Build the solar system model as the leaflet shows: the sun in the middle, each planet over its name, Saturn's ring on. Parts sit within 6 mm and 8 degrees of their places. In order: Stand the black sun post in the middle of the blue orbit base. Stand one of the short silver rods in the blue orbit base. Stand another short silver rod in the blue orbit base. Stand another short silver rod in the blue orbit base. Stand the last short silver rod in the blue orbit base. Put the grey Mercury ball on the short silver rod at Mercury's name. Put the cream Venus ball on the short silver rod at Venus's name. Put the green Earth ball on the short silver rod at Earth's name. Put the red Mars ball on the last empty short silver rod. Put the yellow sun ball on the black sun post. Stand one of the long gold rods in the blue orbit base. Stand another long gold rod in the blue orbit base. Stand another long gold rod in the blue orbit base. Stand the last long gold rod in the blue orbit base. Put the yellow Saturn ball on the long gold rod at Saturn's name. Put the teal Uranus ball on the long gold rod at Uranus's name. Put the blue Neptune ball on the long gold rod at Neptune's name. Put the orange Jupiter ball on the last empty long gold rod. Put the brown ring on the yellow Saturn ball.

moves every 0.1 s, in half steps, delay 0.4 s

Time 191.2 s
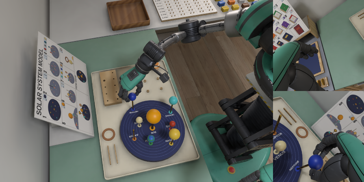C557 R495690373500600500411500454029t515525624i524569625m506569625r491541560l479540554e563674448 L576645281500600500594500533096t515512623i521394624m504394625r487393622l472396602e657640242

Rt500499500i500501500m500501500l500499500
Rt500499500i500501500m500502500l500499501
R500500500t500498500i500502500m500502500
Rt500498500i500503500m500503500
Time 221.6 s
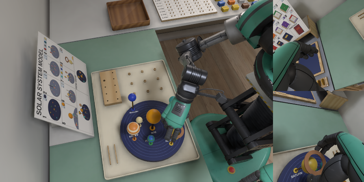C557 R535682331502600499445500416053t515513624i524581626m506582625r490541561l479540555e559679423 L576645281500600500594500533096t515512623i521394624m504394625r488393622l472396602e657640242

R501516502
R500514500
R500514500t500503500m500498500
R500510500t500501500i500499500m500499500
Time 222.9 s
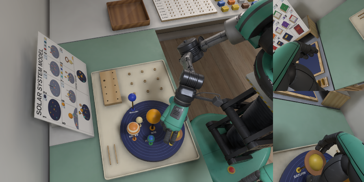C557 R534689331503600498445500416059t515511625i523584626m506585625r490541561l479540555e562682425 L576645281500600500594500533096t515512623i521394624m504394625r488393622l472396602e657640242

Rr500500502l500500501
hold
Rl501499501
hold
hold
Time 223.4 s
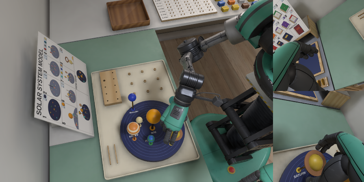C557 R534689331503600498445500416065t515507625i523586626m506587625r490540565l478540558e562682425 L576645281500600500594500533096t515512623i521394624m504394625r488393622l472396602e657640242

R500488500l500500501
R500476500
R500466500
R501462502
R507452507
R515440517
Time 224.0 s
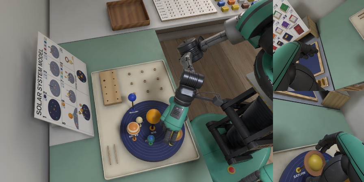C557 R534688331503600498445500416065t515507625i523586626m506587625r490540566l479539559e562681425 L576645281500600500594500533096t515512623i521394624m504394625r488393622l472396602e657640242

R529428532
R542422545
R552420555e477460524
R556426560e469440545
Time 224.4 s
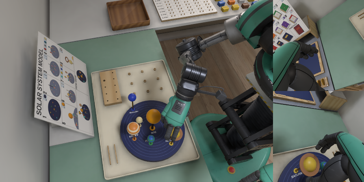C557 R535679332503600497445499416065t515507625i523586626m506587625r490540566l478540560e559679423 L576645281500600500594500533096t515512623i521394624m504394625r488393622l472396602e657640242

R552438557e472430557
R546452552e480436555
R536470539e490452544
R526486526e496472531
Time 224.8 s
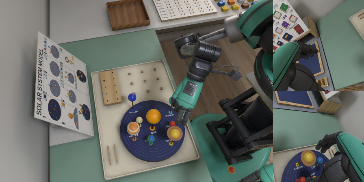C557 R544664340503600497445499416065t515507625i523586626m506587625r490540566l478540560e556674425 L576645281500600500595500533096t515512623i521394624m504394625r488393622l472396602e657640242

R513496513e499486514
hold
hold
hold
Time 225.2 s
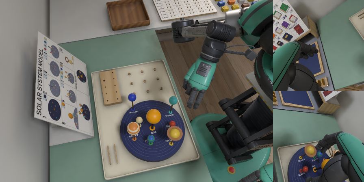C557 R552655350503600497445499417065t515507625i523586626m506587625r490540566l478540560e552662435 L576645281500600500594500533096t515512623i521394624m504394625r488393622l472396602e657640242

hold
hold
hold
hold
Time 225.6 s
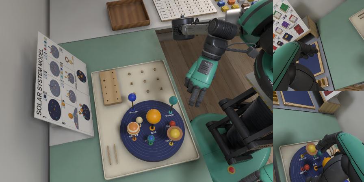C557 R553655351503600497445499416065t515507625i523586626m506587625r490540566l478540560e552660438 L576645281500600500594500533096t515512623i521394624m504394625r488393622l472396602e657640242

hold
hold
hold
hold
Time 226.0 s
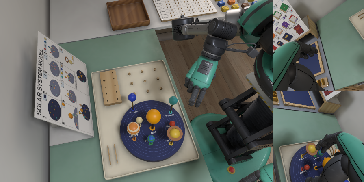C557 R553655351503600497445499416065t515507625i523586626m506587625r490540566l478540560e552660437 L576645281500600500594500533096t515512623i521394624m504394625r488393622l472396602e657640242

hold
hold
hold
hold
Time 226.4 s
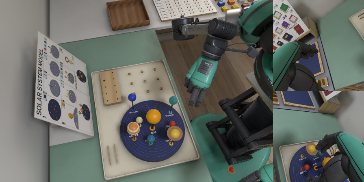C557 R553655351503600497445499416065t515507625i523586626m506587625r490540566l478540560e552660437 L576645281500600500594500533096t515512623i521394624m504394625r488393622l472396602e657640242

done
